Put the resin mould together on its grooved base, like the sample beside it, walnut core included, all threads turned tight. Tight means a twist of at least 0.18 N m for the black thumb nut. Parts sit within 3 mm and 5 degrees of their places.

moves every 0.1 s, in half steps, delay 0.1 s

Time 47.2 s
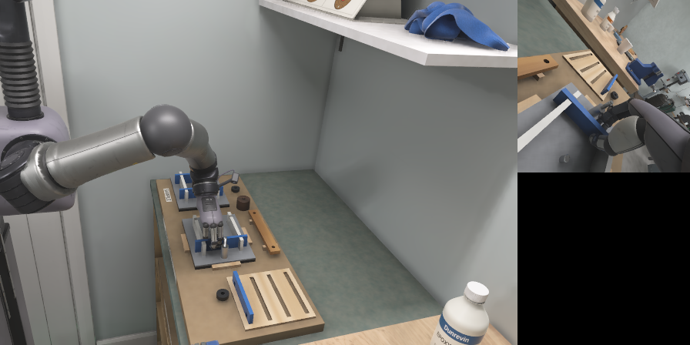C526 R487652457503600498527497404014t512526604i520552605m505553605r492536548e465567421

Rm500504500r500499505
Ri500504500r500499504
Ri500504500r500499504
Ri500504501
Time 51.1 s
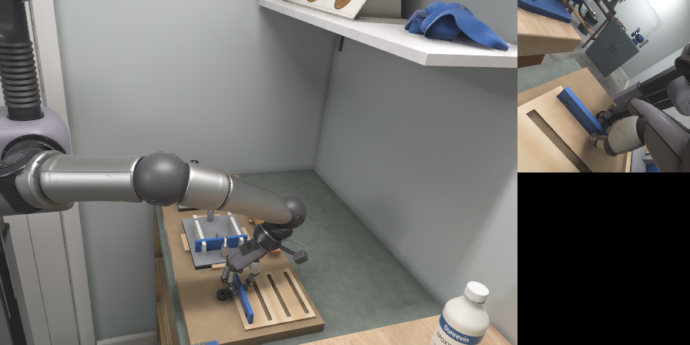C526 R504655421500600500405500469010t513529604i519552605m505551605r492534555e467580401

Rt500502501i501496500m500496500
R498498502t500504500i500494500m500495500
Rt500505500i500494500m500495500
Rt500502499i500499499m500499499
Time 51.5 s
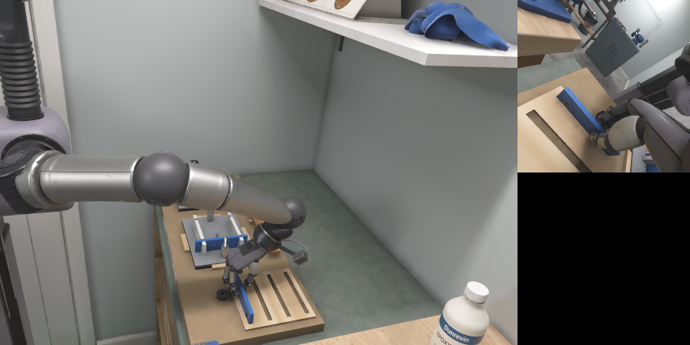C526 R504655421500600500405500469005t513530605i520548606m505548606r492534556e467580401

Rt500507497i499498498m500498498r500500499
Rt501511496i498496498m500496498r500500497
Rt501513496i499494498m500495498
Rt501511497i499494498
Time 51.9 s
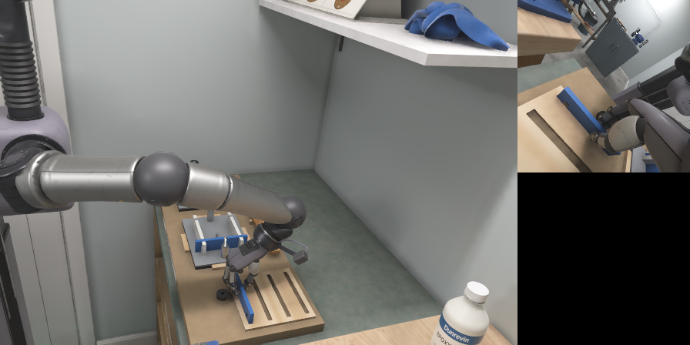C526 R504655421500600500405500469004t513531604i520548606m506548605r492534553e467580401

Rm499494497r500500498
Rr500500498
Rt501511496r500500498
hold
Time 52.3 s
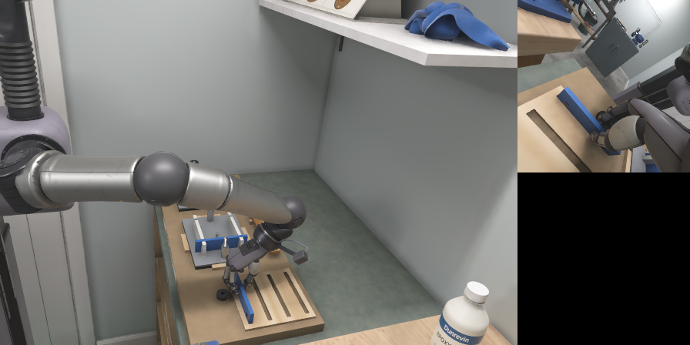C526 R504655421500600500405500469003t513531605i520548605m505548605r492534551e467580401

Rr500500498
R498484500
R498458500
R496422502r500501498
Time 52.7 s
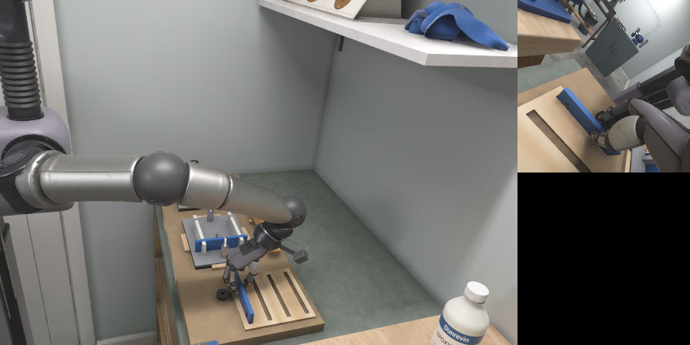C526 R504653421500600500405500469003t513531604i520548605m505548605r492534549e466579401

R495390507
R493388511500484500500
R490414517500454500500
R490450521500424500500r500501499e486454519
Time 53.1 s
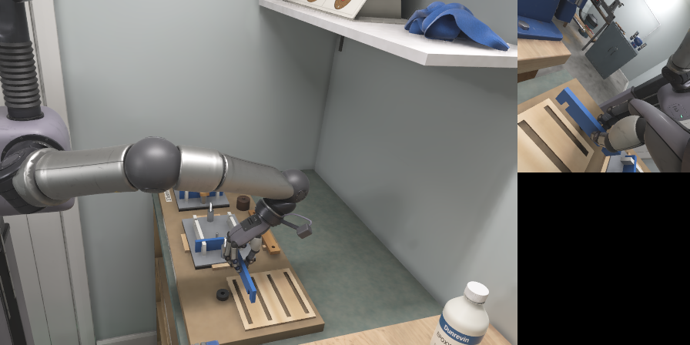C526 R504636422500600500408500461003t513531604i520548605m505548605r492535548e463571400

R490476523498402500500e486454521
R488488523498392500500e483456516
R486494525498388500500
R485498530500390500500
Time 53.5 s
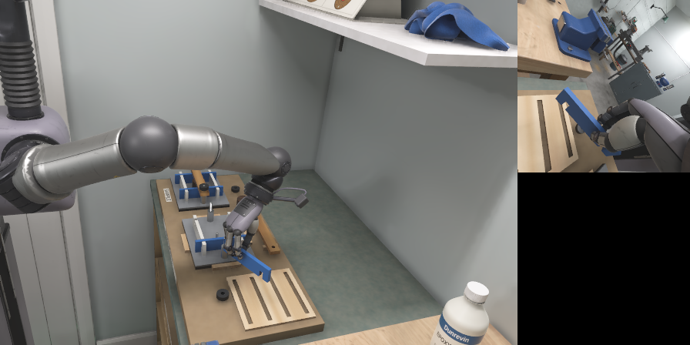C526 R502633426500600500445500417003t513531604i520548605m505548605r492536547e461564402

R483498534500392500500
R475498555500408500500
R462498586500432500500
R450498613500454500500
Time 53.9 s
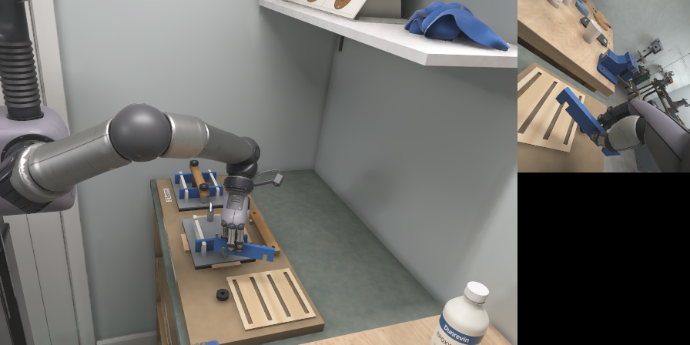C526 R499633434500600500497500400003t513531604i520548605m505548605r492536547e459560403

R444498630500468500500
R440500634500472500500
R440500634500474500500
R440500632500474500500
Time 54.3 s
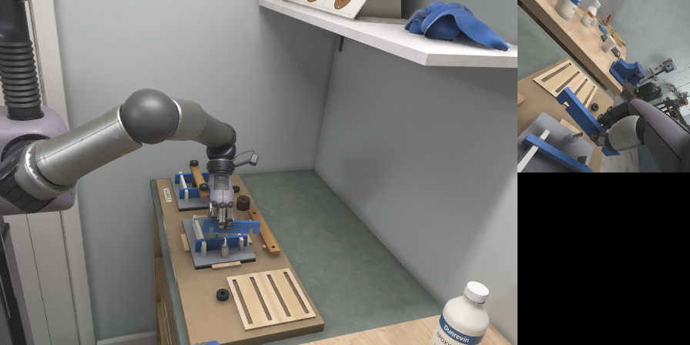C526 R490633455500600499515499401003t513531604i520548605m505548605r492536547e460558417

R442504630500474500500
R447516617500476500500
R457532594500482500500
R470542563500488500500
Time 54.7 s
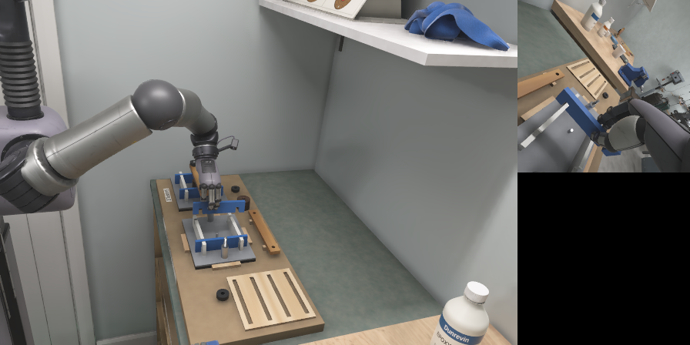C526 R481636475501600499528499404003t513531604i520548605m505548605r492536547e459559434

R483540534
R493530515
hold
hold
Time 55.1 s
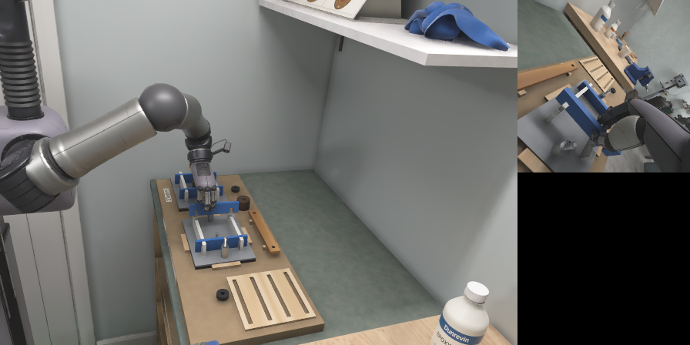C526 R480641480500600499531499405003t513531604i520548605m505548605r492536547e460562439

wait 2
R498498500500498500500
hold
R498498500
hold
